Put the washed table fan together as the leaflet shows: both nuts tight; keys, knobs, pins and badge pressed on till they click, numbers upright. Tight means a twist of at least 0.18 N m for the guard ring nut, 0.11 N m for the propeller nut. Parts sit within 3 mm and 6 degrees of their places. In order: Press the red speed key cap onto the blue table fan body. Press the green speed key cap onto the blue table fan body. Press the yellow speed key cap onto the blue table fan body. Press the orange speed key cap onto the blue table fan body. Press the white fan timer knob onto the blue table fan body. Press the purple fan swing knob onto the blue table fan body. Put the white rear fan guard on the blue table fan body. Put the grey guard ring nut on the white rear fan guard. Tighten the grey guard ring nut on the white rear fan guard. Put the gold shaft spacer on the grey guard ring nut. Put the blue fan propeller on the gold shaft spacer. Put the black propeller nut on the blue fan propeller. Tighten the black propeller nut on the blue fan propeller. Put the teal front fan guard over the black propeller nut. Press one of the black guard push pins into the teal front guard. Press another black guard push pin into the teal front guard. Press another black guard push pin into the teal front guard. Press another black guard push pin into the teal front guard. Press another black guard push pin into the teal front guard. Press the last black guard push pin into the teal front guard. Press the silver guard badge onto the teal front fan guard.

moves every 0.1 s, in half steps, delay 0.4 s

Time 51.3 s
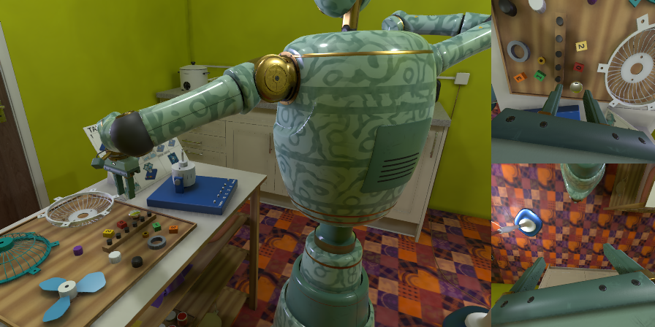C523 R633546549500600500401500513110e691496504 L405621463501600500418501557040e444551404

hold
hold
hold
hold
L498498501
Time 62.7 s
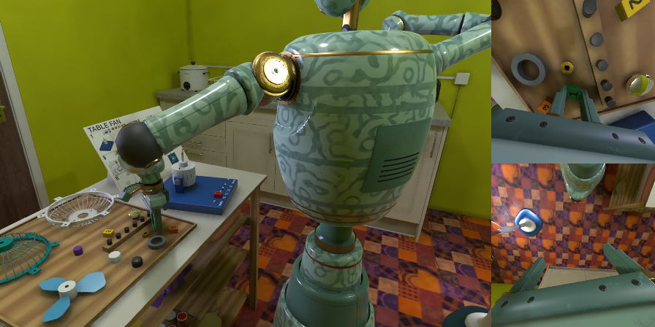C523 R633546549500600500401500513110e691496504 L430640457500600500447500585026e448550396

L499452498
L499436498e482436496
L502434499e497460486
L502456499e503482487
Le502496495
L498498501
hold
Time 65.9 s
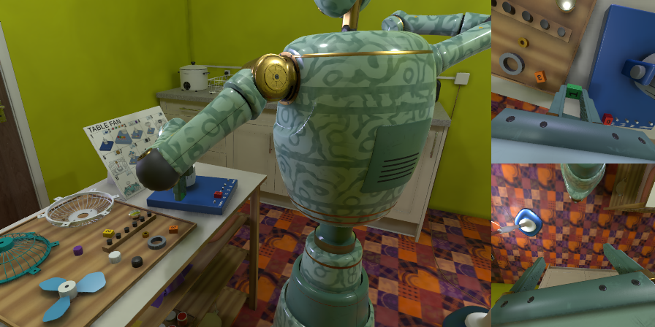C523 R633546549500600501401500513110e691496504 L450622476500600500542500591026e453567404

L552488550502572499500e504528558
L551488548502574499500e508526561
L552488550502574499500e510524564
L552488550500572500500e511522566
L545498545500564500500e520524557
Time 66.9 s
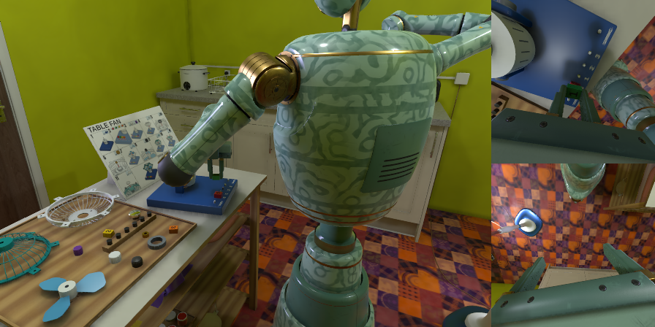C523 R633546549500600500401500513110e691496504 L475618501500600499599500489026e456579432

hold
L500502500
L499518498
L498532496500502500500
L499536498
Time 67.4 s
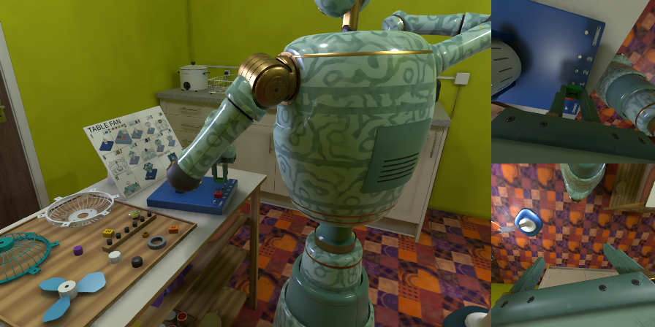C523 R633546549500600500401500513110e691496504 L477623503500600500598500479026e461584434

L499532498
L500526500
L500522500e519512493
L500522500
L500528500
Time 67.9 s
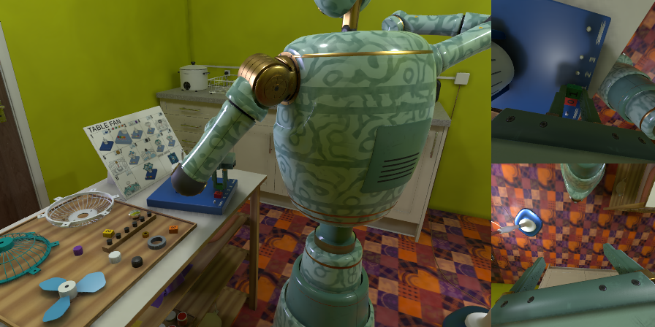C523 R633546549500600500401500513110e691496504 L477630502500600499597500478026e465587432

L498518501
hold
hold
L498506501
L498496501
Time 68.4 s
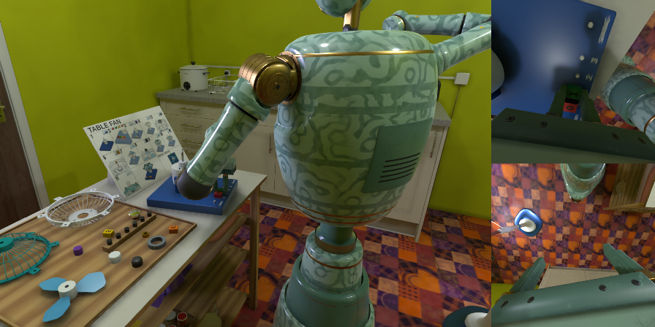C523 R634546548500600501401499513110e691496504 L477633502500600500597500478026e467589432

L498492501
L498490501
hold
hold
L498494501
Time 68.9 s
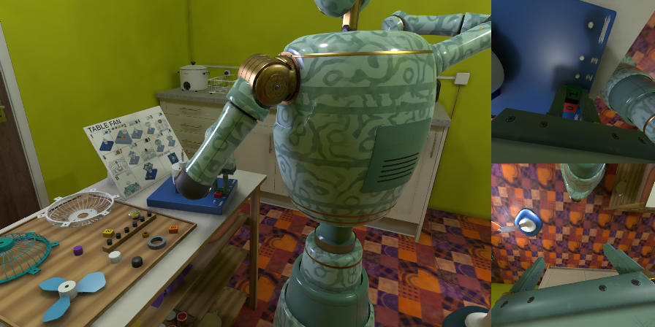C523 R633546549500600500401500513110e691496504 L477633502500600499597500478026e467588432

L498496501
hold
hold
L498496501500500500511
hold
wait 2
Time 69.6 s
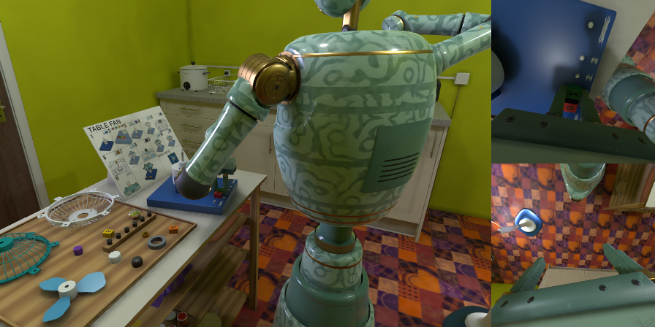C523 R633546549500600500401500513110e691496504 L477633502500600499597500478026e467588432

L500496500
L500478500
L498458496500498500503
L492444488500486500500e470478497
L479442477500472500500
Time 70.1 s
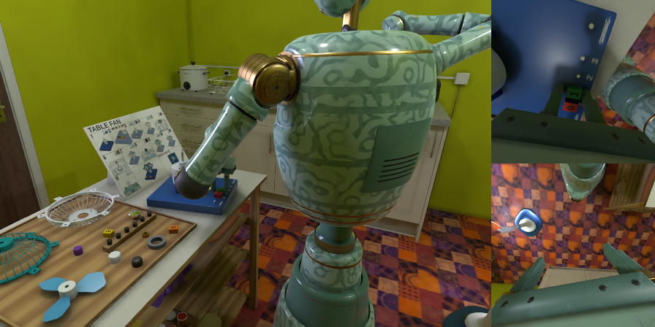C523 R633546549500600500401500513110e691496504 L477633503500600499597500478037e467588432

L463464462499452498500
L450488449499436498500
L445502445499428498500e485474434
L445502443498428501500e492474435
L445502443498428501500e492470435
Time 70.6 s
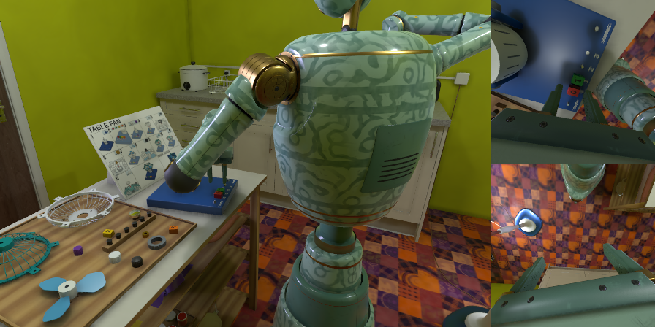C523 R633546549500600500401500513110e691496504 L474621499500600500600501492040e460583431

L445502443498428501500e493466436
L445504445500428500500e495466440
L444502445500428500500e499468445
L443502448498428501500e503472452
L441502449497428499500e506476459
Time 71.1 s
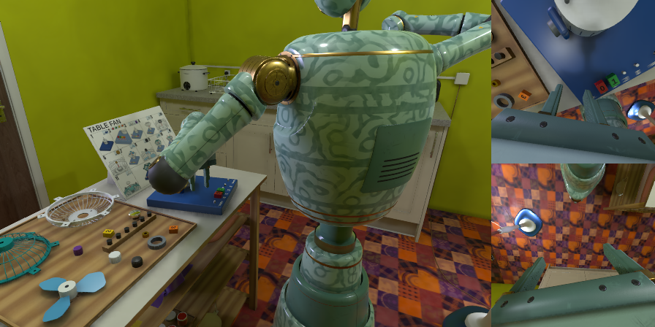C523 R633546549500600500401500513110e691496504 L458621483500600500580500560040e455573411

L438502453498430501500e507480465
L437504455498430501500e506484472
L435504459498428501500e505488479
L432502462498428501500e504494487
L429502466498428501500
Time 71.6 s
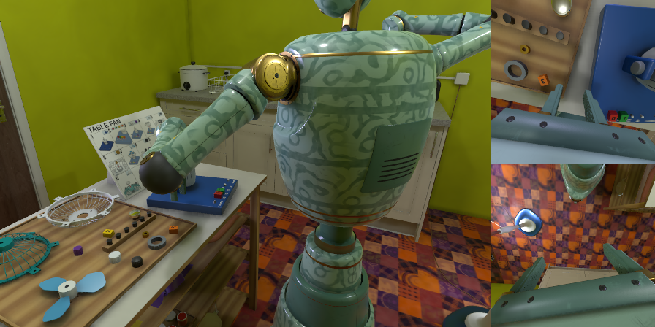C523 R633546549500600500401500513110e691496504 L442622470500600500525500597040e456566398

L430502468500430500500
L428502469500428500500
L428502469498428501500e490494507
L428500471498430501500e488496513
L430502472498430501500e487496515
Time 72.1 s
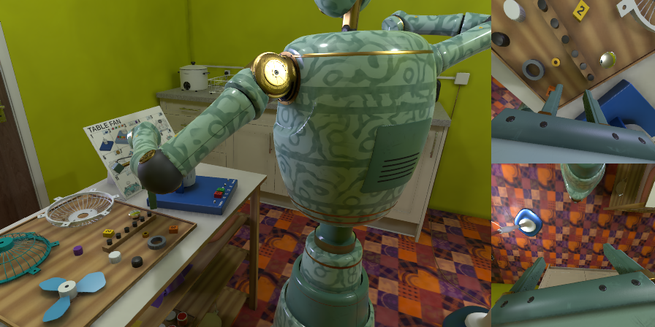C523 R633546549500600500401500513110e691496504 L424622460501600500460500592040e457564395

L428502471499428503500
L429504470499430503500
L441516476500442500500
L456530484500458500500
L476532492499478503500
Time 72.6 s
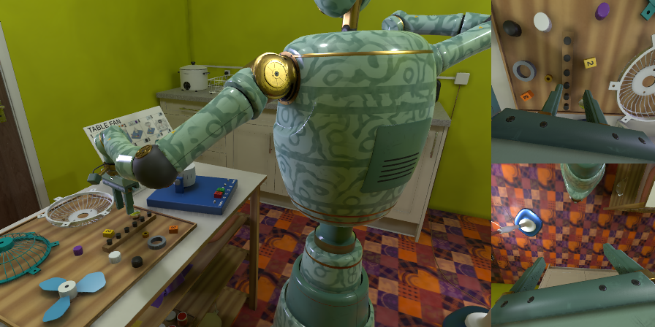C523 R633546549500600500401500513110e691496504 L407623453501600500415501552040e454563397

L494526496499492503500
L500514500
hold
hold
hold
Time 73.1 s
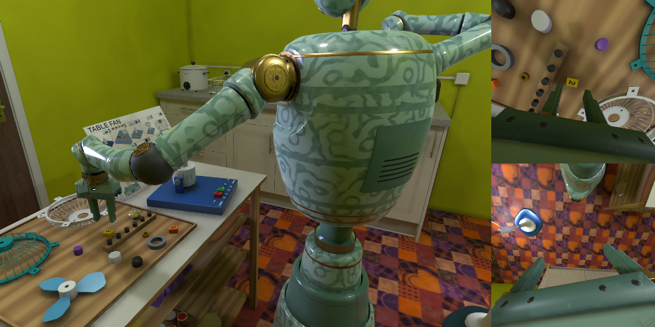C523 R633546549500600500401500513110e691496504 L395629448500600500401500514040e451564403

hold
hold
L503500501
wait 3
L501524497
L503546496
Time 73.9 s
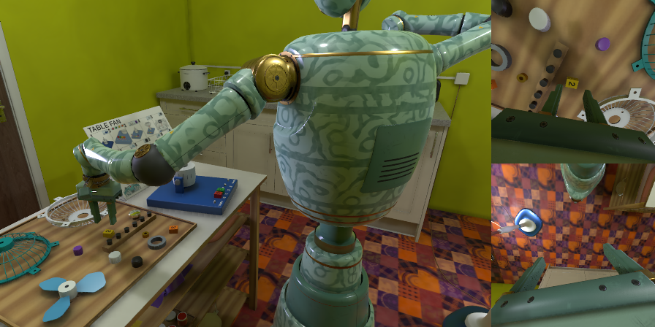C523 R633546549500600500401500513110e691496504 L395630448500600500401500515040e452564403

L504550498500498500500
L500538500
L500522500
hold
L502500499
